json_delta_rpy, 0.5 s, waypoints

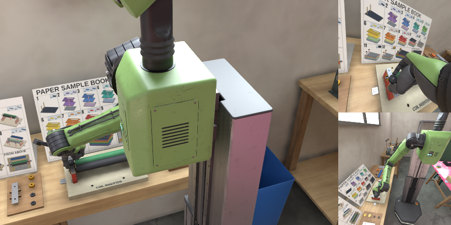R 268 -465 93, 16 -12 -98, -59 -80 0, 19, tips 14 23 124, 16 71 125, 7 44 72, -10 40 65. Base. Camera 227 632 1052, -24 -78 -58, -95 31 -1

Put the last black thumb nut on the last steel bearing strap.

{"arm": {"position": {"x": 0.8, "y": 0.1, "z": 27.8}, "rotation": {"roll": -1.8, "pitch": 0.3, "yaw": 0.0}, "grip": 0.21, "thumb": {"thumb_x": 0.3, "thumb_y": 0.1, "thumb_z": 0.0}, "index": {"index_x": -0.1, "index_y": -0.5, "index_z": -0.6}, "middle": {"middle_x": 0.0, "middle_y": 0.2, "middle_z": 2.0}, "ring": {"ring_x": 0.0, "ring_y": 0.2, "ring_z": 1.7}}, "base": {"forward": -0.2, "left": 0.0, "turn_left": 0.0}}
